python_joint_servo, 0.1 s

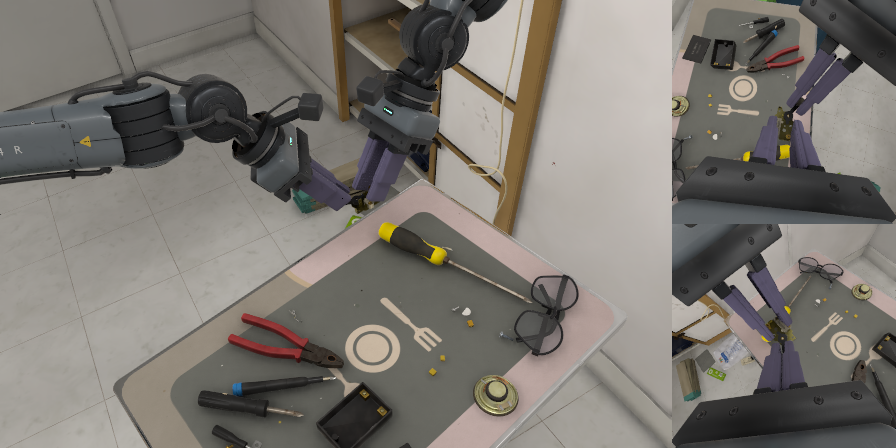R joints 17 18 -82 103 -7 -49 -151, 254 157 154, 27 59 -76, 92 -40 2, 6. L joints 12 70 -63 119 -31 -13 -154, 266 204 155, 11 -53 -84, -99 -13 -5, 21. Torso joints 465. Base. Camera 768 -78 686, -63 28 -72, 48 88 -8
right.servo_j([0.303, 0.309, -1.435, 1.799, -0.120, -0.861, -2.642])
right.gripper.move(0.006)
left.servo_j([0.217, 1.216, -1.099, 2.081, -0.550, -0.235, -2.692])
left.gripper.move(0.021)
torso.move(0.465)
base.move(0.000, 0.000, 0.000)

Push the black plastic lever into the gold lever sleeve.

right.servo_j([0.303, 0.307, -1.436, 1.797, -0.119, -0.861, -2.642])
right.gripper.move(0.016)
left.gripper.move(0.000)
